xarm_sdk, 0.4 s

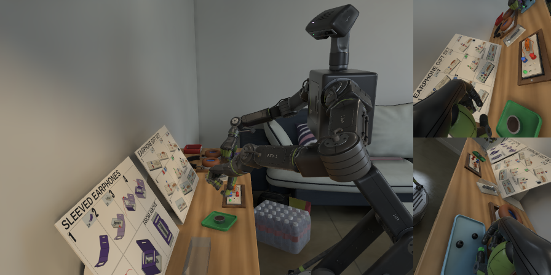R 445 -422 1, 4 6 -100, 34 94 7, 5, tips 18 33 107, 18 61 108, 6 43 74, -10 40 66, -21 39 59. L 436 220 110, 34 0 -94, -62 76 -22, 7, tips 18 -31 107, 18 -63 108, 6 -43 74, -10 -40 66, -21 -40 59. Base. Camera 311 1217 567, 15 -96 -25, -99 -15 -3
right.set_servo_cartesian([444.5, -421.9, 1.5, 176.2, 0.9, 160.1])
right.set_gripper_position(41)
right.move_thumb(17.7, 32.8, 106.9)
right.move_index(17.9, 61.4, 107.8)
right.move_middle(6.5, 43.5, 73.9)
right.move_ring(-9.6, 40.0, 65.8)
right.move_little(-21.4, 39.1, 59.4)
left.set_servo_cartesian([436.5, 220.0, 109.6, -166.8, 14.9, -137.3])
left.set_gripper_position(60)
left.move_thumb(17.7, -31.3, 106.5)
left.move_index(18.0, -62.8, 108.1)
left.move_middle(6.5, -43.4, 74.2)
left.move_ring(-9.8, -40.1, 65.7)
left.move_little(-21.0, -39.5, 59.1)
base.move(0.0, 0.0, 0.0)

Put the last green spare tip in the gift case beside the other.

right.set_servo_cartesian([445.1, -421.7, 0.2, 176.2, 0.9, 160.1])
right.set_gripper_position(0)
right.move_thumb(17.6, 37.8, 106.9)
right.move_index(19.1, 56.2, 108.0)
right.move_middle(6.4, 43.6, 73.6)
right.move_little(-21.1, 39.2, 59.1)
left.set_servo_cartesian([436.4, 220.2, 109.6, -166.8, 14.9, -137.3])
left.set_gripper_position(57)
left.move_thumb(17.8, -31.4, 106.8)
left.move_middle(6.5, -43.5, 74.3)
left.move_ring(-9.9, -40.1, 65.3)
left.move_little(-20.8, -39.5, 59.2)
base.move(0.0, 0.1, 0.0)
